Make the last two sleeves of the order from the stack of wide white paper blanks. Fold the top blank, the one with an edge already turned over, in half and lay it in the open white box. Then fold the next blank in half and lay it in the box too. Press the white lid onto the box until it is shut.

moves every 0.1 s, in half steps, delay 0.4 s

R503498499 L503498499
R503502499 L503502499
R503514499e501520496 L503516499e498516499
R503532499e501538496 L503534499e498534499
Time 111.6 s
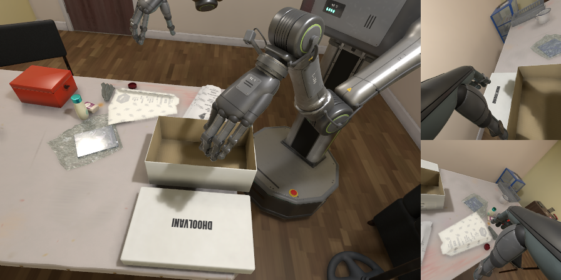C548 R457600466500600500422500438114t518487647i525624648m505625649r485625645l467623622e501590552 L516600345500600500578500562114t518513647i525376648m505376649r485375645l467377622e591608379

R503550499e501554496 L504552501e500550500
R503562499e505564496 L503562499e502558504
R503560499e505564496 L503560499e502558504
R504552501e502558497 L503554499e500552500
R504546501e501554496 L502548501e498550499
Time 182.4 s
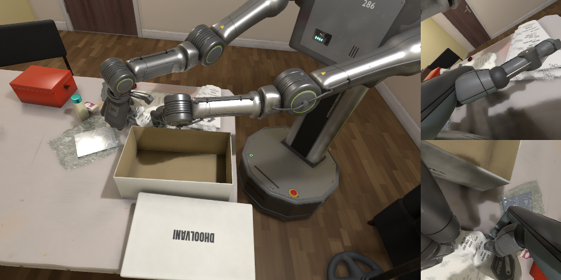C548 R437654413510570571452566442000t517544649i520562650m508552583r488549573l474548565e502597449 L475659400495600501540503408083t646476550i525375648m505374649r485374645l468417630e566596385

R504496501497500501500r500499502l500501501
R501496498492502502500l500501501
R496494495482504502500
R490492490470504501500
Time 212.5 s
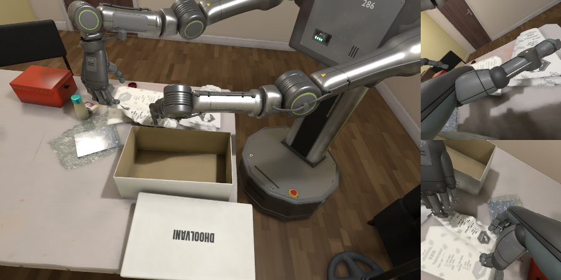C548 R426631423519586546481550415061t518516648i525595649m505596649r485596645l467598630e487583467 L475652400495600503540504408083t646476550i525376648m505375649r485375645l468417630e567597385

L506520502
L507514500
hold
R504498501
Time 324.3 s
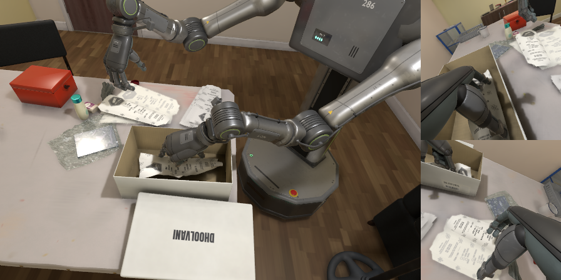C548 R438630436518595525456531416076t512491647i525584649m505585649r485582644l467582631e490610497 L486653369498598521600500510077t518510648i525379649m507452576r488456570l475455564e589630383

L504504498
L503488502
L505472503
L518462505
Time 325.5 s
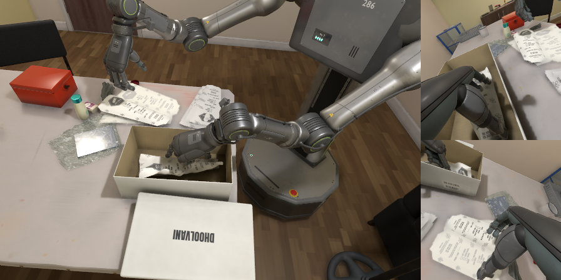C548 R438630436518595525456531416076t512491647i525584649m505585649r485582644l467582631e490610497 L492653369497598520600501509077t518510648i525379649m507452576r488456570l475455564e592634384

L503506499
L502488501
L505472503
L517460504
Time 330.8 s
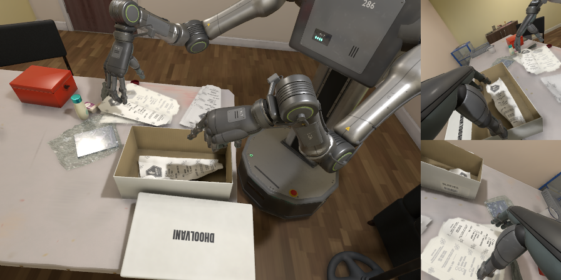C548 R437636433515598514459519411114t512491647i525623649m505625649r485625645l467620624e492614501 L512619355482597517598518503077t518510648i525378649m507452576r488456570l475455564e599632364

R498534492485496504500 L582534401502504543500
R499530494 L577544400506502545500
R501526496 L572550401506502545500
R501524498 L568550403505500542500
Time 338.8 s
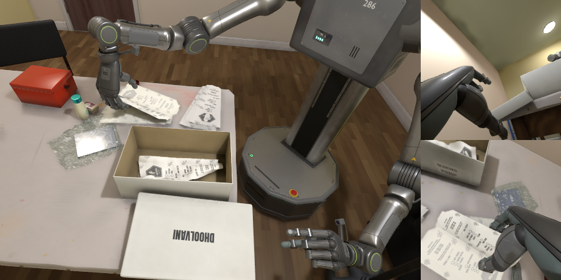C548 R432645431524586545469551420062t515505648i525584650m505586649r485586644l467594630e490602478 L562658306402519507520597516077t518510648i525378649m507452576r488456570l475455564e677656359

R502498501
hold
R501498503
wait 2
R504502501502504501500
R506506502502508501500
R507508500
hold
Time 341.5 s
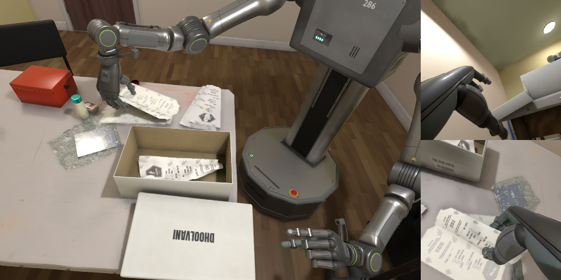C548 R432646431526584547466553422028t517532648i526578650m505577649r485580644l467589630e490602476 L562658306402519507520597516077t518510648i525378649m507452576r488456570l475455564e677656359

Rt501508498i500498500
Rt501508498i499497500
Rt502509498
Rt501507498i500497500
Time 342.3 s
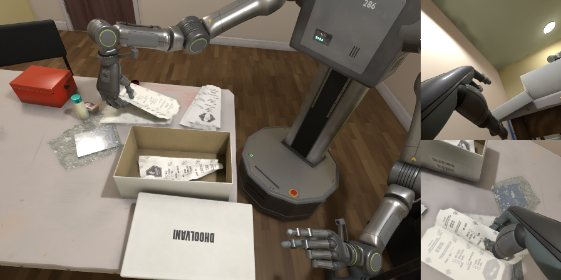C548 R432646432526584547466553422005t521551645i525572650m505575649r485580644l467589630e490602476 L562658306402519507520597516077t518510648i525378649m507452576r488456570l475455564e677656359

Rt501507497
hold
Ri500499500
hold
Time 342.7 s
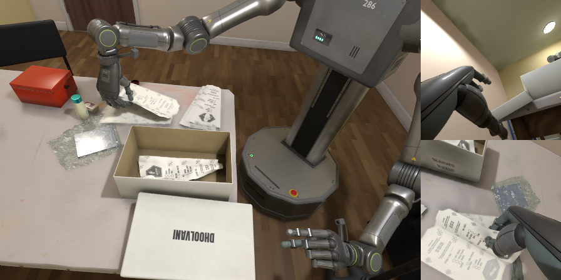C548 R432646432526584547466553422000t522557644i526572650m505575649r485580644l467589630e490602476 L562658306402519507520597516077t518510648i525378649m507452576r488456570l475455564e677656359

hold
hold
R504488508489500505500i500498500
R507476514480500508500
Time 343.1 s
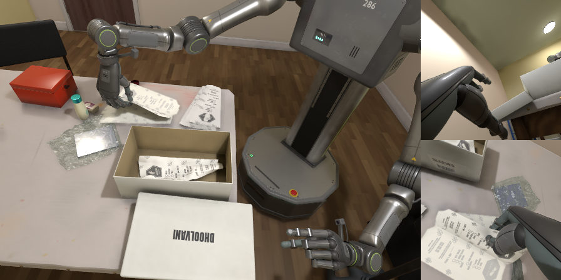C548 R432646432526584547466553422000t522560643i525574651m505575649r485580644l467589630e490602476 L562658306402519507520597516077t518510648i525378649m507452576r488456570l475455564e677656359

R509468523471500511500i500499500
R512462525467500514500
R513458523464500514500i500500499
R513452521464500514500i500499500
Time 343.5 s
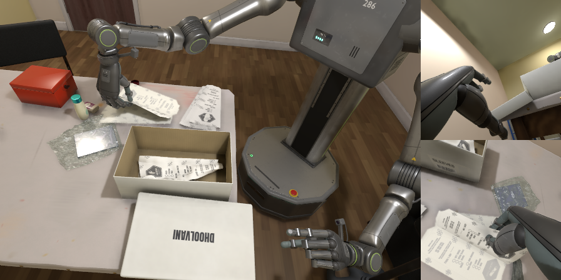C548 R432646431525585546466552422000t522561642i525575651m505576649r485580644l467589630e490602477 L562658306402519507520597516077t518510648i525378649m507452576r488456570l475455564e677656359

R512444515465498512500t501503499
R512438511466496511500i500497499 L502498501
R513438506470496509500i500499500
R511446505476496508500
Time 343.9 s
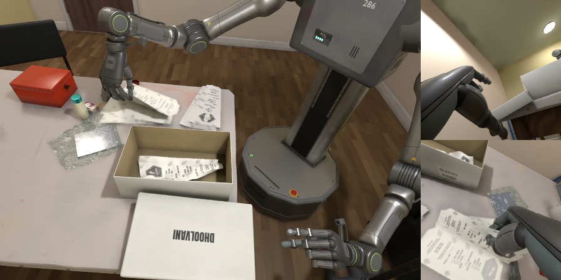C548 R433640434517594529463534414000t522561642i525576651m505576649r485580644l467589630e491610492 L562658306402519507520597516077t518510648i525378649m507452576r488456570l475455564e677656359

R507464504484498506500i500497499
R503482502i500498500
hold
Ri500498499
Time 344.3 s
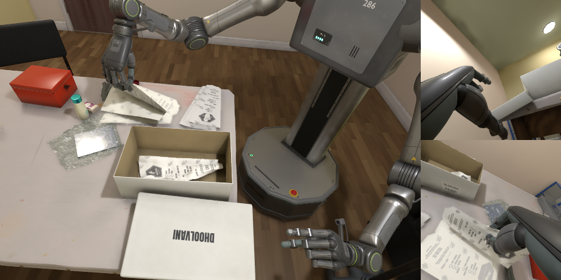C548 R435630435509599510463513408000t523563642i525576651m505576649r485580644l467588630e490612506 L562658306402519507520597516077t518510648i525378649m507452576r488456570l475455564e677656359

Ri500499500
hold
Ri500497499
Ri500499500
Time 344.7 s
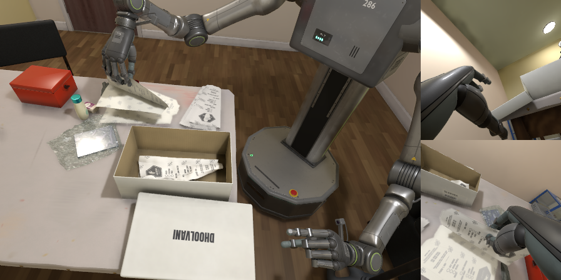C548 R435626435506600503463505407000t523563642i525577652m505576649r485580644l467588630e490612511 L562658306402519507520597516077t518510648i525378649m507452576r488456570l475455564e677656359

hold
Ri500498499
Ri500499500
Ri500499500
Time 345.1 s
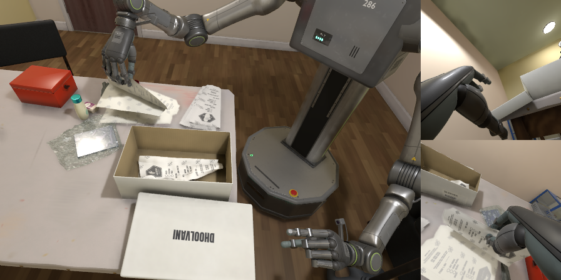C548 R435626435507600503463505407000t523563642i526577652m505576649r485580644l467588630e490612511 L562658306402519507520597516077t518510648i525378649m507452576r488456570l475455564e677656359

Ri499497499
Ri500499499
Ri500499500
Ri500497499
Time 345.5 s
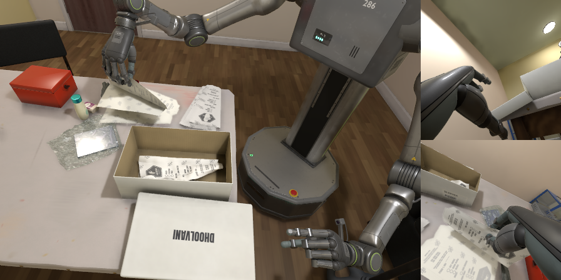C548 R435626435507600503463505407000t523563641i526577652m505576649r485580644l467588630e490612511 L562658306402519507520597516077t518510648i525378649m507452576r488456570l475455564e677656359

hold
Ri500497499
Ri500496499
hold
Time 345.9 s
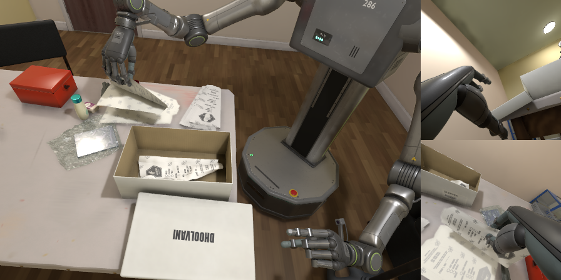C548 R435626435507600503463505407000t523563641i526578652m505576649r485580644l467588630e490612511 L562658306402519507520597516077t518510648i525378649m507452576r488456570l475455564e677656359

hold
hold
hold
hold
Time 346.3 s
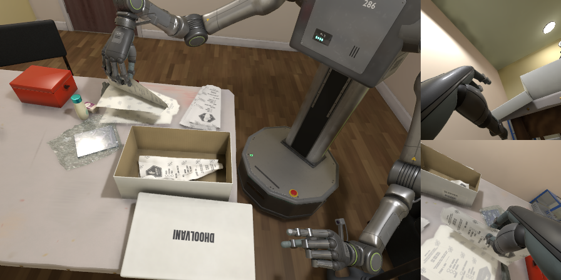C548 R435626435507600503463505407000t523563641i526577651m505576649r485580644l467588630e490612511 L562658306402519507520597516077t518510648i525378649m507452576r488456570l475455564e677656359

hold
hold
hold
hold
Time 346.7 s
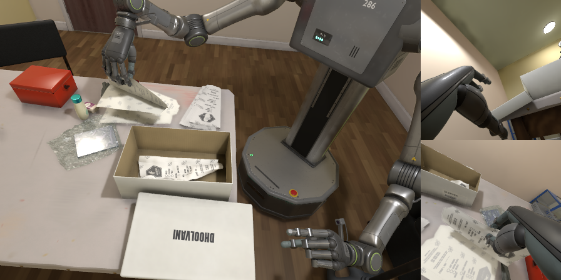C548 R435626435507600503463505407000t523563641i526577651m505576649r485580644l467588630e490612511 L562658306402519507520597516077t518510648i525378649m507452576r488456570l475455564e677656359

hold
hold
R508478491500496500500
R516458480500494500500
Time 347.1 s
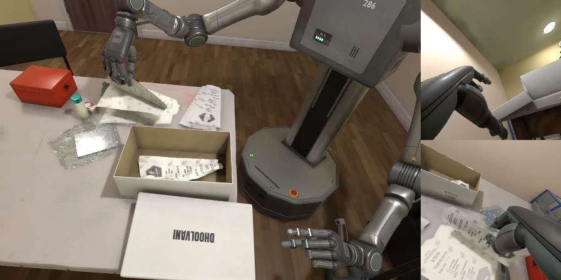C548 R435626435507600503463505407000t523563641i526577651m505576649r485580644l467588630e490612511 L562658306402519507520597516077t518510648i525378649m507452576r488456570l475455564e677656359

R526432465500492500500
R535418456500490500500
R539410449500488500500
R544412443500488500500
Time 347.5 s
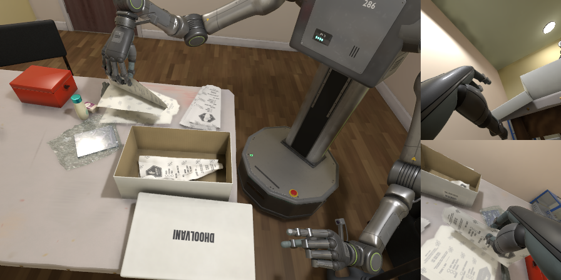C548 R436625435507600503464505407000t523563641i526577651m505576649r485580644l467588630e490612510 L562658306402519507520597515077t518510648i525378649m507452576r488456570l475455564e677656359

R550424433500486500500
R557438420500484500500
R563456410500482500500
R568472403500480500500
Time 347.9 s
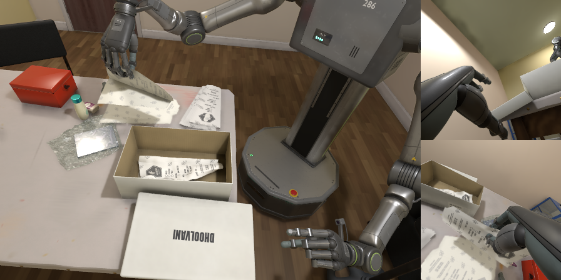C548 R441611427506600503470505405000t523563641i526577651m505576649r485580644l467588630e487606503 L562658306402519507520597516077t518510648i525378649m507452576r488456570l475455564e677656359

R570486400500480500500
R570494400500480500500
R570496400500482500500i499496499
R570496400500482500500
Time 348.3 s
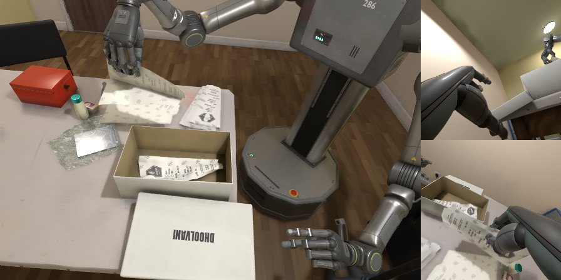C548 R451601412506600504479505402000t523563641i526577651m505576649r485580644l467588630e487601488 L562658306402519507520597516077t518510648i525378649m507452576r488456570l475455564e677656359

R571496398498482499500
R571498398498480499500
R569504402500480500500
R565512408499482502500
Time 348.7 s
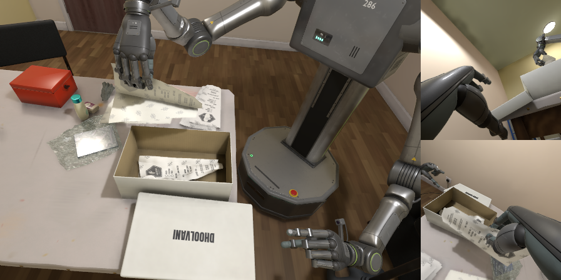C548 R463600395505600505491506401000t523563641i526577651m505576649r485580644l467588630e492601471 L562658306402519507520597516077t518510648i525378649m507452576r488456570l475455564e677656359

R550528430499488502500
R533540455497492501500
R516534480
hold
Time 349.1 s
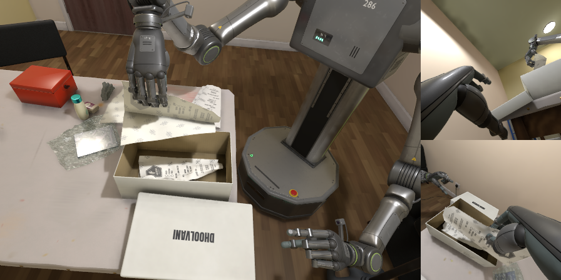C548 R475601377505600506503506400000t523563641i525577651m505576649r485580644l467588630e500600454 L562658306402519507520597516077t518510648i525378649m507452576r488456570l475455564e677656359

hold
R501498503
hold
hold
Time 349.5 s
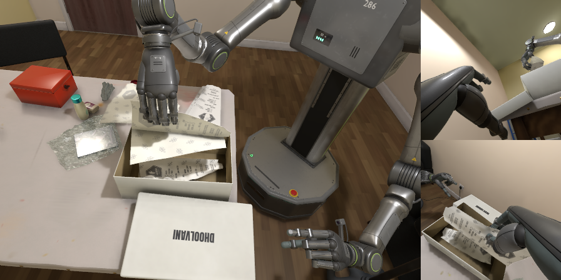C548 R480607368505600506508506400000t523563641i525577651m505576649r485580644l467588630e507602447 L562658306402519507520597516077t518510648i525378649m507452576r488456570l475455564e677656359

hold
hold
R499498504
R498498506
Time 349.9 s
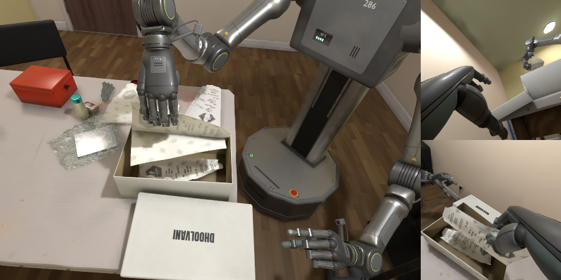C548 R480607368505600505508505400000t523563641i525577651m505576649r485580644l467588630e507602447 L562658306402519507519597516077t518510648i525378649m507452576r488456570l475455564e677656359

hold
hold
hold
hold
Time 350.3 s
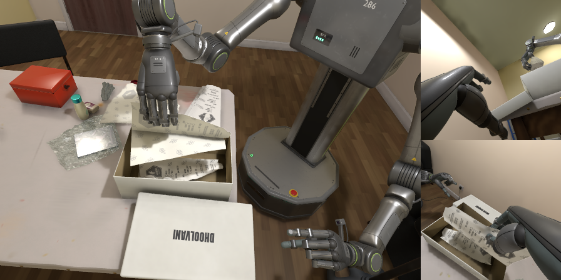C548 R480607368505600505508505400000t523563641i525577651m505576649r485580644l467588630e507602447 L562658306402519507519597516077t518510648i525378649m507452576r488456570l475455564e677656359

R501516503
R501536503503500499500
R501556503
R499566502504500501500
R499570502
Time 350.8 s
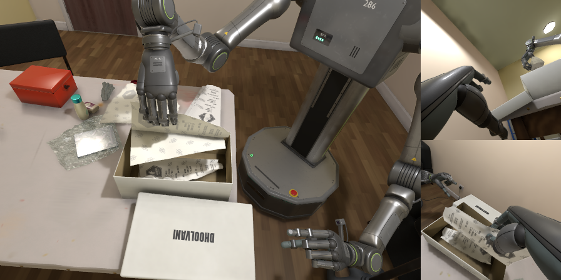C548 R480607368505600505508505400000t523563641i525577651m505576649r485580644l467588630e507603447 L562658306402519507519597516077t518510648i525378649m507452576r488456570l475455564e677656359

R501570503
R501566503504500501500
R500560500509500501500
R502552494513500502500
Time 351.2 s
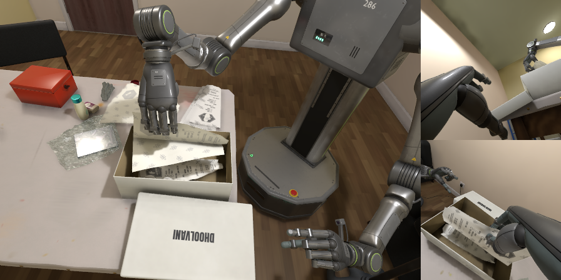C548 R480617368505600507508507401000t523563641i525577651m505576649r485580644l467588630e509607448 L562658306402519507520597516077t518510648i525378649m507452576r488456570l475455564e677656359

R502544489518500502500
R502538487522500503500
R501534484525500502500
R502532482525500502500
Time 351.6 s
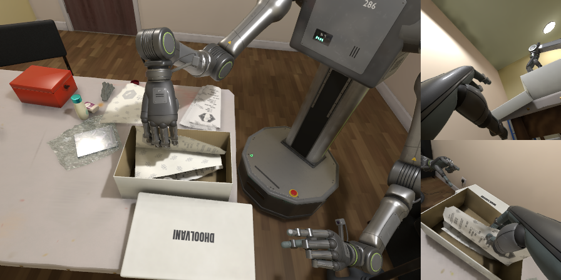C548 R480629368505599511508511401000t523563641i525577651m505576649r485580644l467588630e512612449 L562658306402519507520597516077t518510648i525378649m507452576r488456570l475455564e677656359

R502526479522500503500
R501522477522500503500
R503518478519500503500
R502510487515500503500
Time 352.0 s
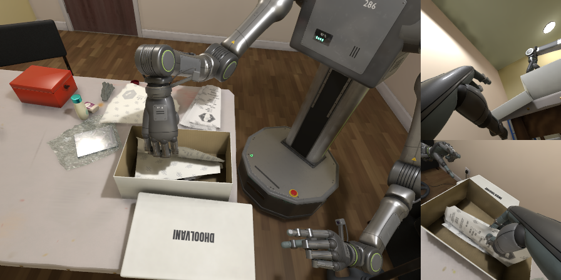C548 R480636366504597525508525403000t523563641i525577651m505576649r485580644l467588630e515609443 L562658306402519507520597516077t518510648i525378649m507452576r488456570l475455564e677656359

hold
hold
hold
hold
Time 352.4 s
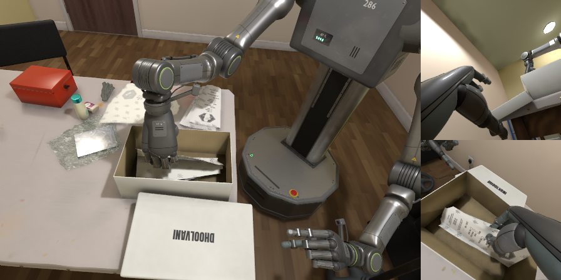C548 R480640362503593538507538408000t523563641i525577651m505576649r485580644l467588630e517600435 L562658306402519507520597516077t518510648i525378649m507452576r488456570l475455564e677656359

hold
hold
R503498502
hold
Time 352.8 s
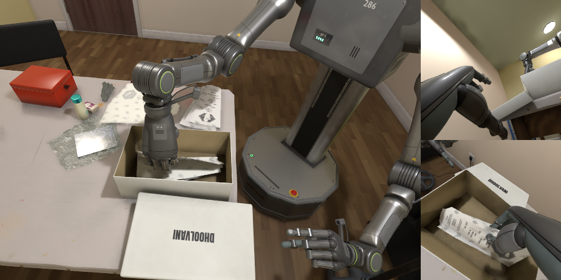C548 R480640362502592540507540408000t523563641i525577651m505576649r485580644l467588630e518598433 L562658306402519507520597516077t518510648i525378649m507452576r488456570l475455564e677656359

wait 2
Rt498490505i499502500m500502500r501503500l501504500
R501498503t499490505r501505501l502499500
Rt499490504
Rt500494502i500502500m501502500r500505501l502499500
Rt500495501i500502500m501502500r500505501l502499500
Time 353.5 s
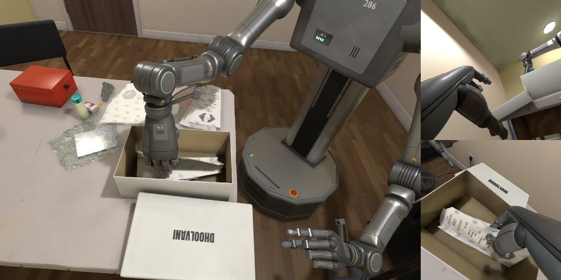C548 R480640362502592540507539408000t523563641i525577651m505576649r485580644l467588630e518598433 L562658306402519507519597516077t518510648i525378649m507452576r488456570l475455564e677656359

Rt499495501i500502500m500502500r500505501l502499500
Rt499496501i500502500m500502500r500505501
Rt499495501i500502500m500502500r500504500l501499500
Rt499495501i500502500m500503500r500504500
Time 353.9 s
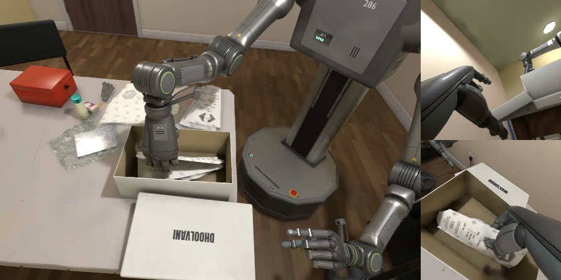C548 R480640362502592540507539408008t521553646i524579651m505578649r486586645l469588630e518598433 L562658306402519507520597516077t518510648i525378649m507452576r488456570l475455564e677656359

Ri500502500r500503500
Rt499496500i500502500m500503500r500504500
Rt499496500i500502500m500503500
Ri500502500m500503500r500503500
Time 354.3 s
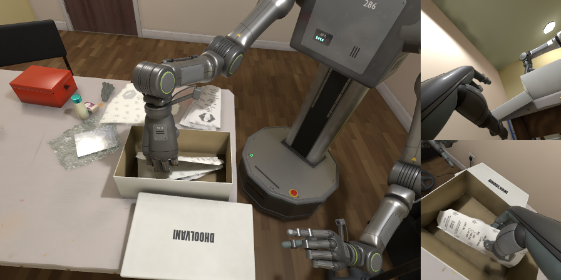C548 R480640362502592540507539408016t521547648i524581651m505580649r486592646l471587630e518598433 L562658306402519507519597516077t518510648i525378649m507452576r488456570l475455564e677656359

Ri500502500m500503500r500503500
R501496498496502499500i500510499m500513500r499511498l500503501
R501492491488504499500i500510499m500513500
R500488486481506499500i500511499m500513500l500504501
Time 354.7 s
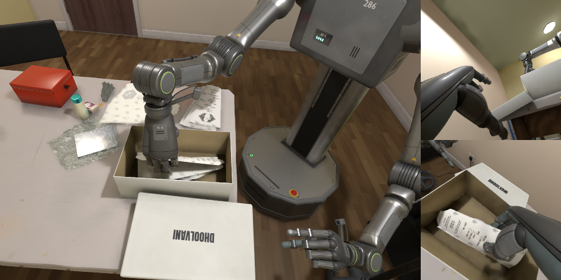C548 R480640362502592540507539408024t520542648i524584651m505584649r486596646l471587630e518598433 L562658306402519507519597516077t518510648i525378649m507452576r488456570l475455564e677656359

R501484481477506499500i500513499m499512499r500502500l499504501
R501478481474506499500i501512499l499505500
R501472481474504499500m500505500l499505500
R501462488474504499500l499505500
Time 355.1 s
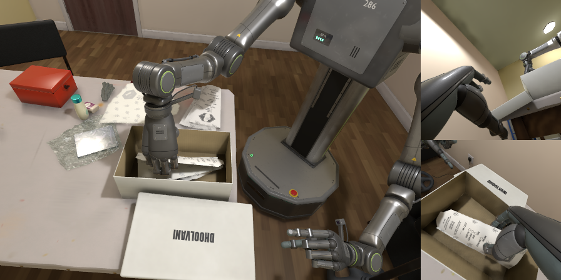C548 R480640361503593537506537407035t519540648i524592650m505595650r485605645l471590630e518598433 L562658306402519507519597516077t518510648i525378649m507452576r488456570l475455564e677656359

R501452496474502499500i500501500
R502448501477502499500l499504500
R501448503479500498500l499505499
R501460503484500499500l499505499
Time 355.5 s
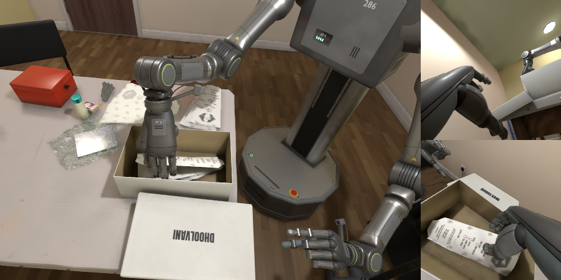C548 R480637356504597523503523403048t519540648i525606649m504606649r485607645l470595631e517603436 L562658306402519507519597516077t518510648i525378649m507452576r488456570l475455564e677656359

R501478503l499505499
R501490503
Rl500503500
Rl500503499
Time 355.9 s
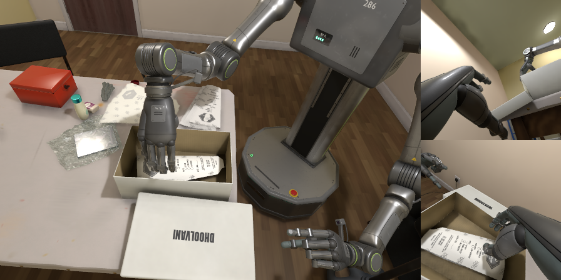C548 R480629355505599509502509400049t519540648i525607649m505607649r485607645l469601631e515606440 L562658306402519507519597516077t518510648i525378649m507452576r488456570l475455564e677656359

Rl500503499
hold
hold
hold
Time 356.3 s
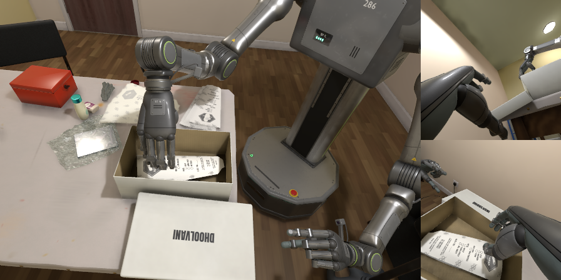C548 R480626354505600505502505400049t519540648i525607649m505607649r485607645l468607630e515607441 L562658306402519507520597516077t518510648i525378649m507452576r488456570l475455564e677656359

R495506514513502499500t499498500i500498500m500498500r500498500l500497501
R489514524525504495500t499501500i500494500m500494500r500494500l500494501
R484522530536508493500t499501500i500491500m500491500r500491500l500491501
R483526536541508494500t499500500i500490500m500489500r500489500l499491500
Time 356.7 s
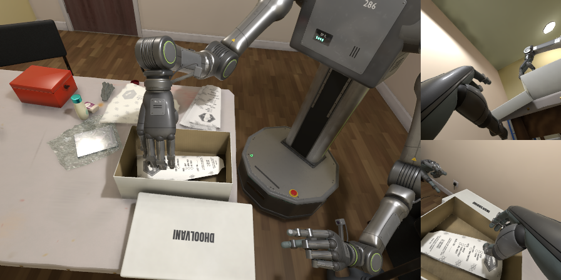C548 R480626355505600505502505400049t519540648i525607649m505607649r485607645l468609629e515606441 L562658306402519507519597516077t518510648i525378649m507452576r488456570l475455564e677656359

R484528535539508495500t500501500i500489500m500489500r500489500
R485528533534506496500i500489500m500489500r500489500l499494499
R485530529526504498500i500489500m500489500r500489500l500493499
R488534528520500499500i500489500m500489500r500489500l500490500
